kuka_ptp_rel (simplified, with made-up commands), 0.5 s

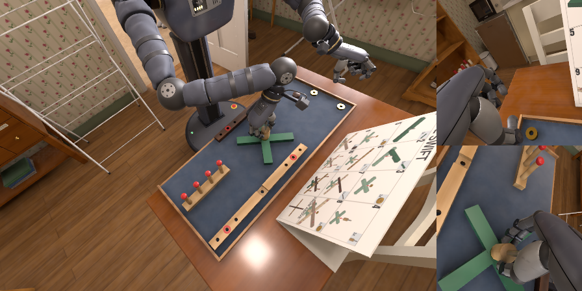R joints 61 12 -72 81 51 -116 156, 523 -62 77, 2 25 -97, -8 -96 -25, 27, tips 15 25 124, 24 66 125, 6 67 125, -10 43 56, -22 41 51. L joints 34 39 -44 112 -2 -91 86, 589 260 141, 36 3 -93, -71 -64 -29, 22, tips 16 -21 107, 17 -72 108, 6 -43 74, -10 -40 66, -21 -39 59. Torso joints 678. Base. Camera 811 -358 659, -50 19 -85, 55 82 -14

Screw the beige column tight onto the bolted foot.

R: PTP_REL {A1 5.06, A2 4.24, A3 -8.55, A4 5.97, A5 1.80, A6 8.23, A7 -15.75}
R: GRIP(35.5)
R: SET_thumb({thumb_x -0.9, thumb_y -15.8, thumb_z 2.9})
R: SET_index({index_x 1.1, index_y 8.7, index_z 1.2})
R: SET_middle({middle_x 0.4, middle_y 9.1, middle_z 1.9})
L: PTP_REL {A1 -0.06, A2 0.05, A3 0.00, A4 0.05, A5 -0.02, A6 0.03, A7 0.05}
